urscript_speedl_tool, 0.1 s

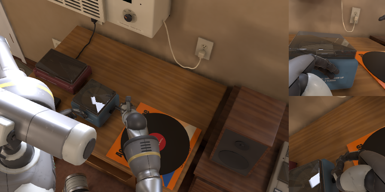R -87 1074 689, -78 42 46, 62 58 53, 0, tips 27 65 79, 24 92 102, 4 34 53, -8 31 49, -18 31 46. L -253 1209 690, 71 64 -29, -44 8 -89, 69, tips 13 2 105, 20 -81 106, 5 -80 105, -8 -34 55, -18 -33 50. Camera 1277, 2 82 57, 100 -2 0

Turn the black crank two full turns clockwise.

speedl(in_tool([0.000, 0.000, 0.000, 0.00, 0.00, 0.00]), a=5) # right
rq_move(255) # right
set_thumb([0.000, 0.000, 0.000]) # right
set_index([0.000, 0.000, 0.000]) # right
set_middle([0.000, 0.000, 0.000]) # right
set_ring([0.000, 0.000, 0.000]) # right
set_little([0.000, 0.000, 0.000]) # right
speedl(in_tool([-0.005, -0.069, 0.016, 0.00, 0.00, 0.00]), a=5) # left
rq_move(33) # left
set_thumb([0.000, 0.000, 0.000]) # left
set_index([0.000, 0.000, 0.000]) # left
set_middle([0.000, 0.000, 0.000]) # left
set_ring([0.000, 0.000, 0.000]) # left
set_little([0.000, 0.000, 0.000]) # left
